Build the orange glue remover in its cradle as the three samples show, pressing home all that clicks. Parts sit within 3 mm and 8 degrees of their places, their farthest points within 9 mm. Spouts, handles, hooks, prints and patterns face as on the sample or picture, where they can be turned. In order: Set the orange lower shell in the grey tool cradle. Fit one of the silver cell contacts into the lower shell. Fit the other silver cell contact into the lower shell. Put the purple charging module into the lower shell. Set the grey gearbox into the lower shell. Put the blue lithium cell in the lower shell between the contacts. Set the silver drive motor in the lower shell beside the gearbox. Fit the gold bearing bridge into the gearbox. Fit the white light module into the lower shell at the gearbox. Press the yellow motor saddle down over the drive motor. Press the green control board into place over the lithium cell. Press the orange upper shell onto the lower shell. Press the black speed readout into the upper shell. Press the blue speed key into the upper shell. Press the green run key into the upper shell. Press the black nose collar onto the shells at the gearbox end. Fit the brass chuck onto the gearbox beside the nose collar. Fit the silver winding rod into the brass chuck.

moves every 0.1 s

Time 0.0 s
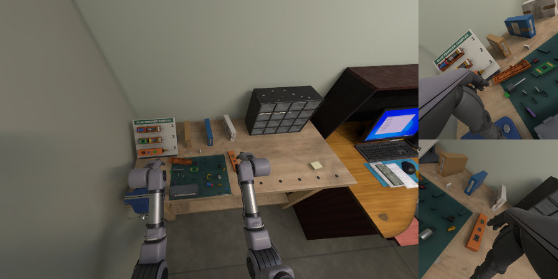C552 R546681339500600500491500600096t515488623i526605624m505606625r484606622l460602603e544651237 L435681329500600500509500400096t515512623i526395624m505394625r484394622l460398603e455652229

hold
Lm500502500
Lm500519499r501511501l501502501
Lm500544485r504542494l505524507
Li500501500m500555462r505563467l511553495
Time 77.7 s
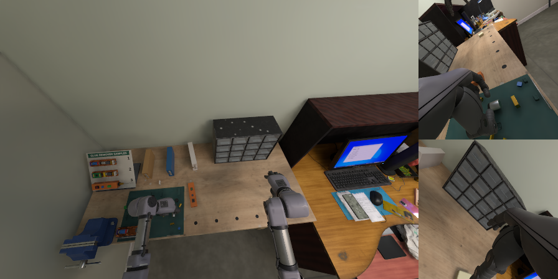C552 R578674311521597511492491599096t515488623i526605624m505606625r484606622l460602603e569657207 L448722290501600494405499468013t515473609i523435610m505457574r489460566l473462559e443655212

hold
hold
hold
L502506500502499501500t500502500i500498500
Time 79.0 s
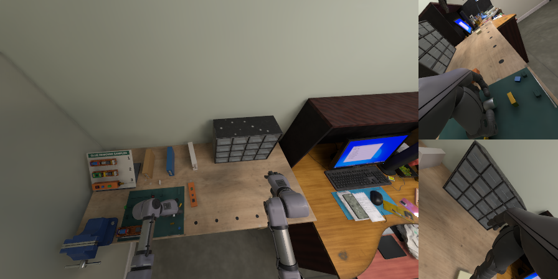C552 R577673310521597510493491599096t515488623i526605624m505606625r484606622l460602603e568656206 L449727290500600499405500468013t515473609i523434610m505457574r489460566l473462559e444655212

Lt500495500
Li499505500
Li499505500
Lt500499500i499505500
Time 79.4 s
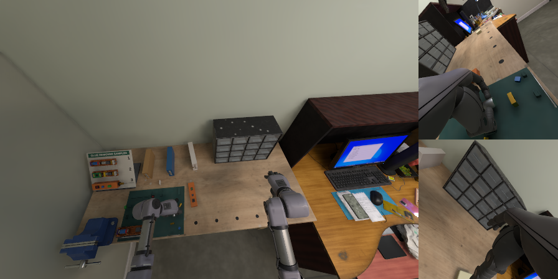C552 R577673310521597510493491599096t515488623i526605624m505606625r484606622l460602603e568656206 L449727290500600499405500468006t515470609i522440610m505457574r489460566l473462559e444655212

Li500501500
Lt501496497i500505497m500500499r500500499l500500499
Lt502489494i499510493m500500497r500500497l500500497
Lt502485492i499514491
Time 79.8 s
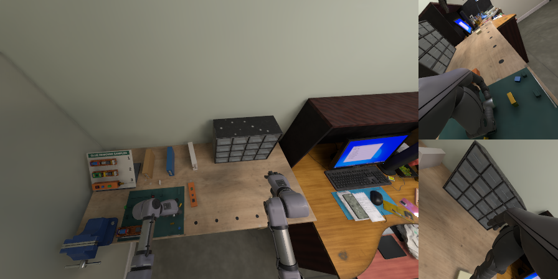C552 R577673310521597510493491599096t515488623i526605624m505606625r484606622l460602603e568656206 L449727290500600499405500468005t515469608i522441609m505457572r489460564l473462557e444655212

Lm500500497r500500497
Lt503484493i499516491m500500497r500500497l500500498
Lm500500497l500500498
Lm500500497r500500497l500500498
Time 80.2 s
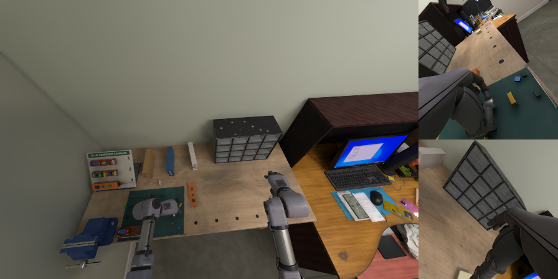C552 R577673310521597511493491599096t515488623i526605624m505606625r484606622l460602603e568656206 L449727290500600499405500468005t515468608i522442610m505457568r489460561l473462555e443655212

Lm500500497l500499498
L500499500m500500497r500499497l500499498
L500496500
L497490499500498500500m500499498r500499498l500499498
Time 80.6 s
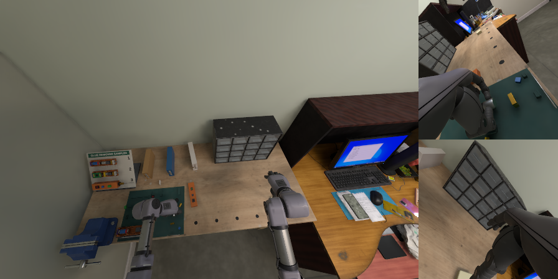C552 R577673310521597510493491599096t515488623i526605624m505606625r484606622l460602603e568656206 L449725290500600499405500468005t515469608i522442610m505457565r488459557l473461553e444655212

L492483497500495500500
L481480492500487500500
L467479485500475500500m500499498r500498499l500499499
L459479481500465500500
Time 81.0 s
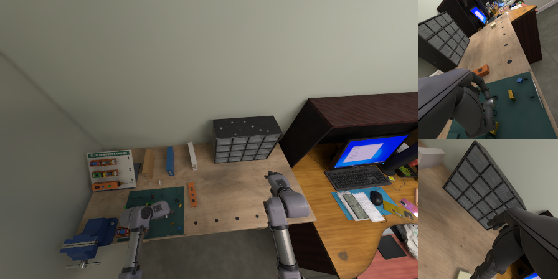C552 R578674311521597511492491599096t515488623i526605624m505606625r484606622l460602603e569657207 L439718285500600499418499442005t515469608i522442610m505455563r488458556l472460551e439656200

L457479481500459500500
L459481482501457500500
L460482482501456500500
L459482481501456500500
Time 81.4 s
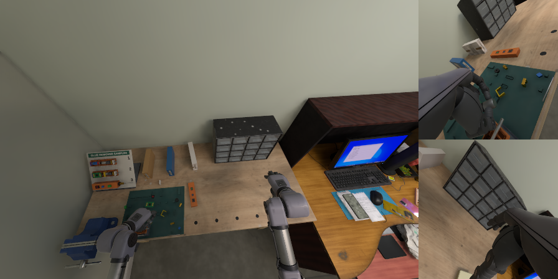C552 R577673310521597510493491599096t515488623i526605624m505606625r484606622l460602603e568656206 L420708277501600499469500405005t515469608i522442610m505455562r488457556l472460551e427652179

L456480481501455500500
L457487482500459501500
L460500483500465501500
L470513487500475501500
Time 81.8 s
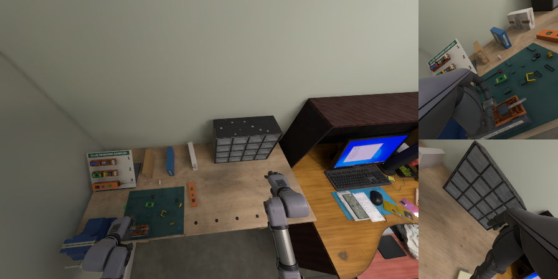C552 R578674311521597511492491599096t515488623i526605624m505606625r484606622l460602603e569657207 L404706269501600500526500403005t515469608i522442610m505455562r488457556l472460551e422647166

L486523493500489501500
L497522499
hold
L500502500500500501500
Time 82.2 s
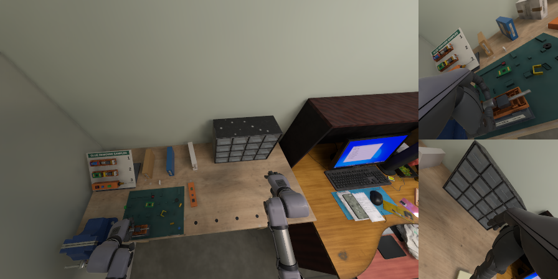C552 R578674311521597511492491599096t515488623i526605624m505606625r484606622l460602603e569657207 L402712268500600500530500405005t515469608i522442610m505455562r488457556l472460551e424648167

hold
L500501500
L499501500500500499500
L499501500500500495500
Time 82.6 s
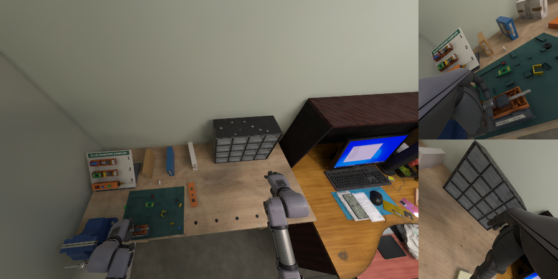C552 R578674311521597511492491599096t515488623i526605624m505606625r484606622l460602603e569657207 L402713268502600500531500405005t515469608i522442610m505455562r488457556l472460551e425648167

L500501500501500493500
L500501500501501492500
L500502500501501494500
L499502500500500497500
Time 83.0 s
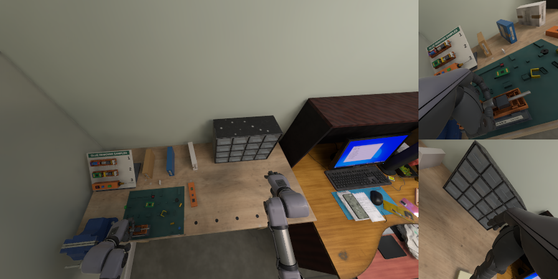C552 R577673310521597510493491599096t515488623i526605624m505606625r484606622l460602603e568656206 L401712269511599501529498404005t515469608i522442610m505455562r488457556l472460551e418645167

L499503499500500499500
L498503500500500502500
L499502500499500505500
L502502500499500509500
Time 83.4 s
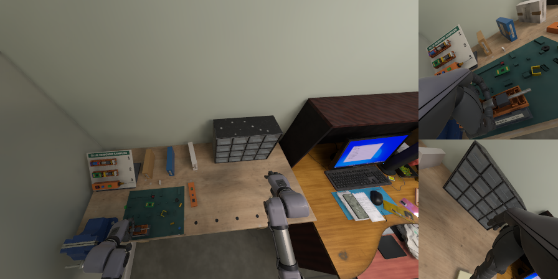C552 R578674311521597511492491599096t515488623i526605624m505606625r484606622l460602603e569657207 L402715268506600500530498405005t515469608i522442610m505455562r488457556l472460551e421647167

L502502500499500509500
L502502500500500505500i499516489
hold
L500500500
hold
Lt502492497i499509495
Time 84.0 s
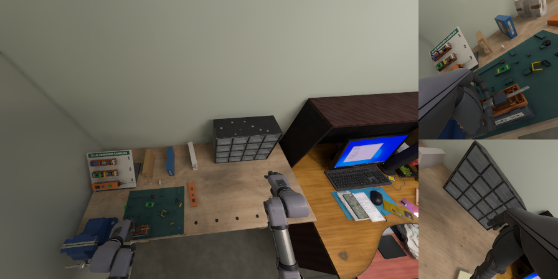C552 R577673310521597510493491599096t515488623i526605624m505606625r484606622l460602603e568656206 L401714269500600500529500404005t514469608i522442610m505455562r488457556l472460551e424648168

L500499500t500499500i500501500
Lt500501500i500499500
hold
Lt500501500i500499500
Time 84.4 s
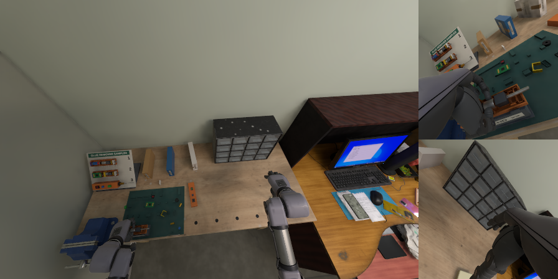C552 R578674311521597511492491599096t515488623i526605624m505606625r484606622l460602603e569657207 L402715268500600500530500405007t514470609i522441610m505455562r488457556l472460551e426649167

Lt500502500i500498500
L502496500500501500500t500505500i500495500m500500501
L506488501500503500500t501504500i501494500m500501505r500502504l500501504
L516487504500510500500t501502500m500501506r500501505
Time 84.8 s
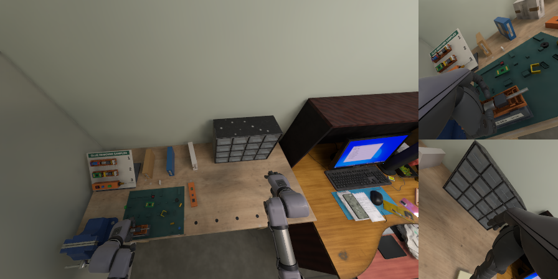C552 R577673310521597510493491599096t515488623i526605624m505606625r484606622l460602603e568656206 L402711269500600500527500404013t515473608i522436610m505455564r488457557l472460551e424647167

L530494506499521500500t501500500m500500506r500501505l500501504
L540500508500531500500m500500506r500501506l500501504
L541503509500537499500i500500499m500500505l500501504
L540504509500540499500m500501504r500501504l500501504
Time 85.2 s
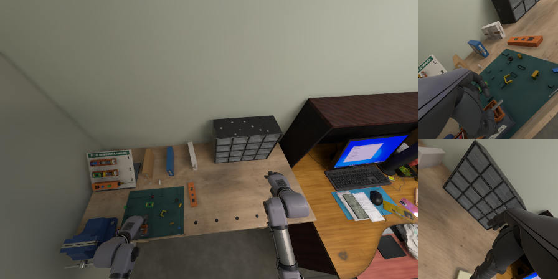C552 R578674311521597511492491599096t515488623i526605624m505606625r484606622l460602603e569657207 L418712272499600500486500401014t515474608i523434610m505456572r489459564l473462557e430651170

L540503509500541499500
L541504508500541499500
L541504509499541499500
L541508509499539499500
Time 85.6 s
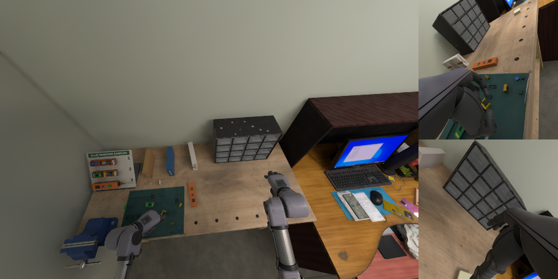C552 R577673310521597510493491599096t515488623i526605624m505606625r484606622l460602603e568656206 L435712276499600500431499428013t515474608i523434609m505457574r489460566l473462560e433654182

L540513509500535499500
L529518505500524499500
L514522502499512500500
L503519500499504500500
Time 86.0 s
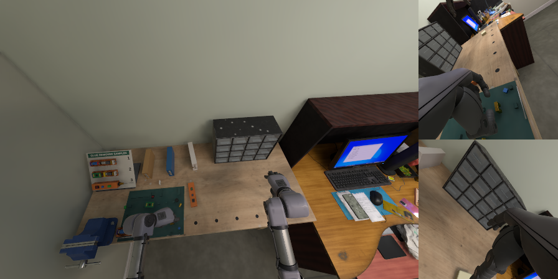C552 R578674311521597511492491599096t515488623i526605624m505606625r484606622l460602603e569657207 L448721278500600500409500458013t515474608i523434609m505457574r489460566l473462560e444657195

hold
hold
L499500500
hold
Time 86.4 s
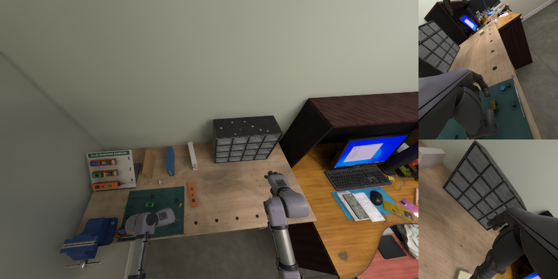C552 R577673310521597511493491599096t515488623i526605624m505606625r484606622l460602603e568656206 L447722278500600500409500459013t515474608i523434609m505457574r489460566l473462560e442656196

L501502500t500503500i500497500
L503504501500499500500
L503506501t500502500
L502508501500499500500
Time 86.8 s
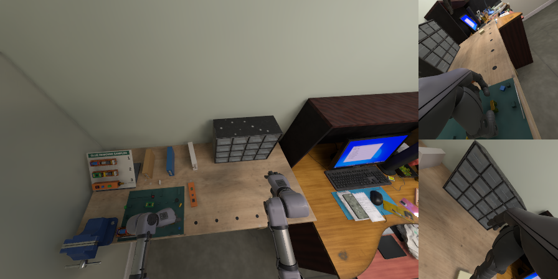C552 R578674311521597511492491599096t515488623i526605624m505606625r484606622l460602603e569657207 L449725279500600500409500458017t515476608i523432609m505457574r489460566l473462560e445657196

L501508500
L500507500500499500500
L500506500
hold
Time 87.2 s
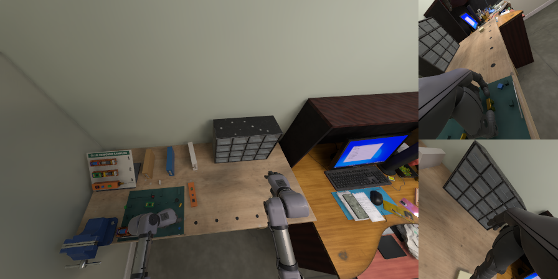C552 R577673310521597510493491599096t515488623i526605624m505606625r484606622l460602603e568656206 L449727279500600500410500457017t515476608i523431609m505457574r489460566l473462560e444656197

hold
hold
Lt500496500i500503500
Lt500495500i499505500
hold
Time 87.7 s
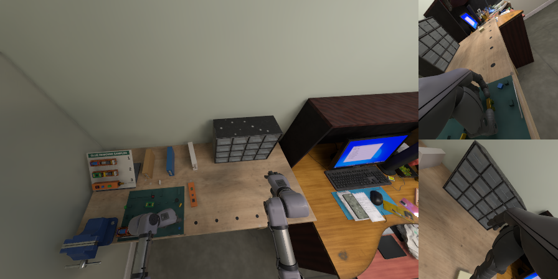C552 R577673310521597510493491599096t515488623i526605624m505606625r484606622l460602603e568656206 L449727279500600500410500457012t515472608i523435609m505457574r489460566l473462560e444656197

Li500505500
Lt500499500i500505500
Lt500499500i500505500
Lt500500499i500501499
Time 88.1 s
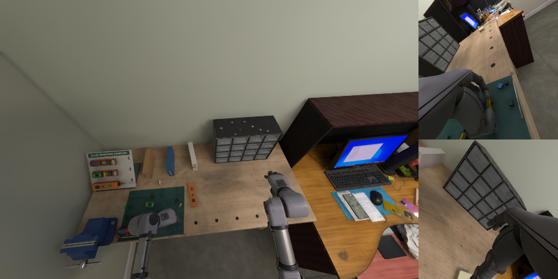C552 R577673310521597511493491599096t515488623i526605624m505606625r484606622l460602603e568656206 L449727279500600500410500457009t515472609i522439610m505457574r489460566l473462560e444656197

Lt501495497i500504497m500500498r500500498l500500498
Lt501490496i499508495m500500497r500500497
Lt501490496i499509495m500500497l500500497
Lt501489496i499511495m500500497r500500497
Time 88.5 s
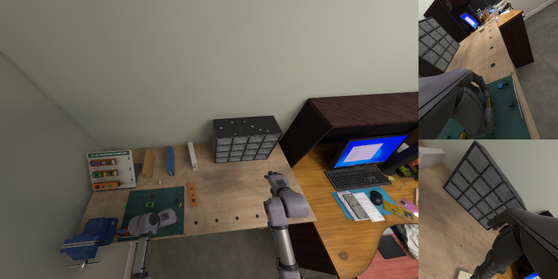C552 R577673310521597510493491599096t515488623i526605624m505606625r484606622l460602603e568656206 L449727279500600500410500457007t515470607i522440609m505457571r489460563l473462557e444656197

Lm500500497r500500497l500500498
Lm500500497l500500498
Lt502489496m500500497r500500497l500500498
hold
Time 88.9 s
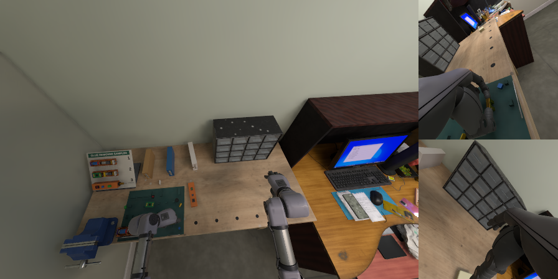C552 R577673310521597510493491599096t515488623i526605624m505606625r484606622l460602603e568656206 L449727279500600500410500457007t515470608i522440609m505456567r489460559l473462555e444656197

L500499500m500500497r500499497l500499498
L500496500
L496490499500497500500
L490482498501493500500m500499498r500499499l500499498
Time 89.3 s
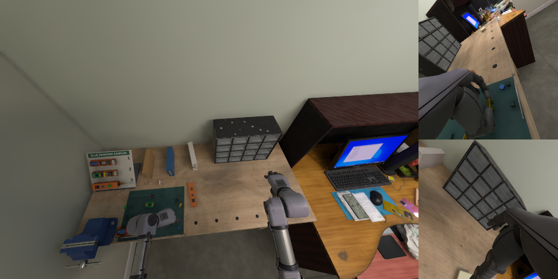C552 R578674311521597511492491599096t515488623i526605624m505606625r484606622l460602603e569657207 L448725278500600500411500454007t515470608i522440609m505456564r488459557l473461553e445657196

L481478495501483500500
L472477493500469499500
L466479491500460498500
L465481491501456499500
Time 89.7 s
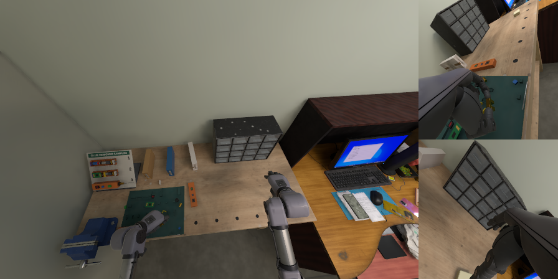C552 R577673310521597510493491599096t515488623i526605624m505606625r484606622l460602603e568656206 L435714275501600500443501418007t515470608i522440609m505455563r488458556l472460551e436654181

L466482491502454499500
L467482492503453499500
L465483491502456500500
L463485491502459501500
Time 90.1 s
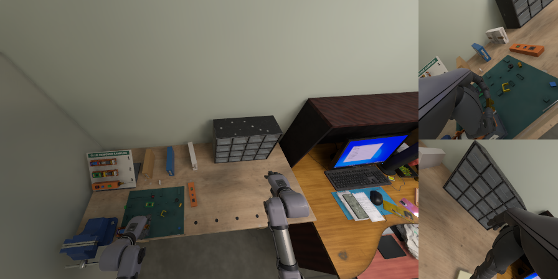C552 R578674311521597511492491599096t515488623i526605624m505606625r484606622l460602603e569657207 L421707271502600504508504400007t515470608i522440609m505455563r488458556l472460551e437651167

L468497492501468501500
L483514496501483501500
L494519499500493501500
L499511500
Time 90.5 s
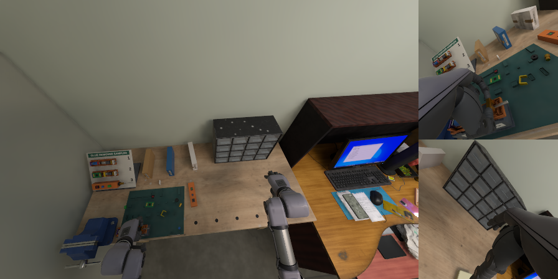C552 R578674311521597511492491599096t515488623i526605624m505606625r484606622l460602603e569657207 L414712270500600505531505405007t515470608i522440609m505455563r488458556l472460551e438651166

hold
hold
hold
L499501499501500498500
L499502499503501494500
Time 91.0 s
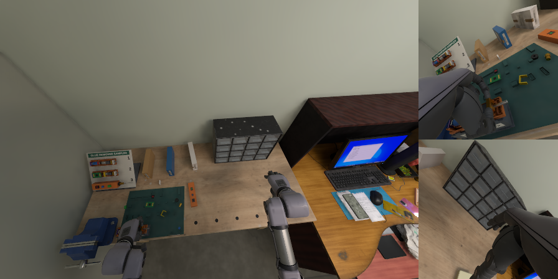C552 R578674311521597511492491599096t515488623i526605624m505606625r484606622l460602603e569657207 L414712270501600506531505405007t515470608i522440609m505455563r488458556l472460551e438651166

L498503498503501494500
L498503499502501496500
L499503501
L498502501
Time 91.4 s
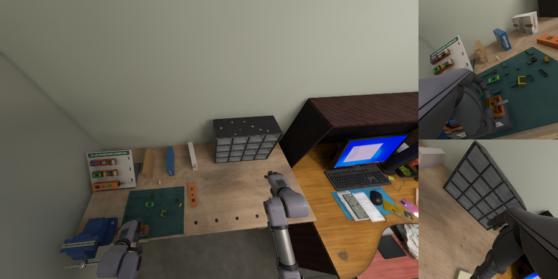C552 R577673310521597510493491599096t515488623i526605624m505606625r484606622l460602603e568656206 L412712270507599509530506405007t515470608i522440609m505455563r488458556l472460551e432649164

L499501501501500503500
L501501500502500508500
L503502500502500511500
L503502499502500512500
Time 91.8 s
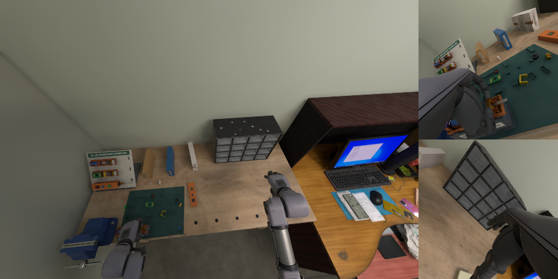C552 R577673310521597510493491599096t515488623i526605624m505606625r484606622l460602603e568656206 L412713270498599511529511405007t515470608i522440609m505455563r488458556l472460551e438649164

L503501499502500510500t503489496i499511493r500499499
hold
L500501500
hold
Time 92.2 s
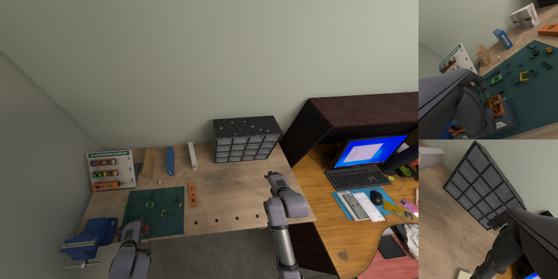C552 R577673310521597511493491599096t515488623i526605624m505606625r484606622l460602603e568656206 L412713270489599513528515405007t515470608i522440609m505455563r488457556l472460551e442650164

hold
Lt501495498i499506497
L500500500t499500500i500501500
Lt500501500i500499500
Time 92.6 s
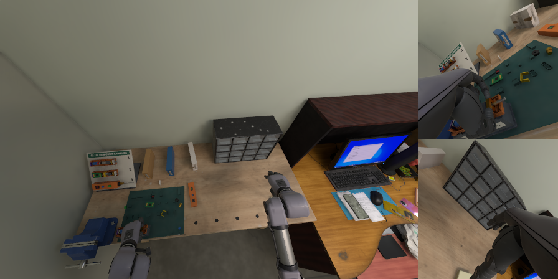C552 R577673310521597511493491599096t515488623i526605624m505606625r484606622l460602603e568656206 L412713270489599513528515405008t515471608i522440610m505455563r488457556l472460551e442650164

hold
Lt500501500i500499500
L500499501t500502500i500499500
L500492505t500506501i500495499m500500501r500500501
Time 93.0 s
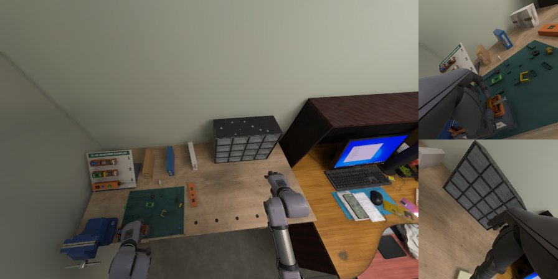C552 R577673310521597510493491599096t515488623i526605624m505606625r484606622l460602603e568656206 L412712270489599512528515405011t515473608i522438610m505455563r488457556l472460551e442650164

L501486512499499500500t501509500i501490499m500501505r500502505l500501504
L502491529498499499500t501506500i501491500m500502507r500501505
L503500545498498498500m500501507r500501505l500501505
L504504556498497497500m500500506r500501505l500501504
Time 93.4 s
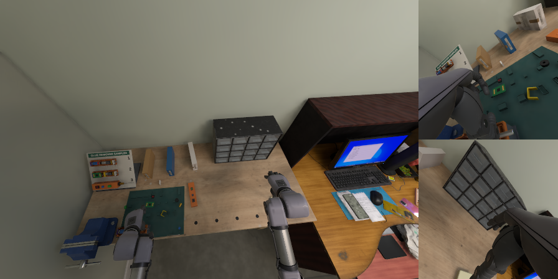C552 R577673310521597511493491599096t515488623i526605624m505606625r484606622l460602603e568656206 L413710285491599510531512406022t516480608i523428609m505457571r488458561l473462556e444654176

L504506558497496497500t500499500r500501505l500501504
L504507560497496497500r500501504
L504507560497496497500m500500501
L504507558497496497500
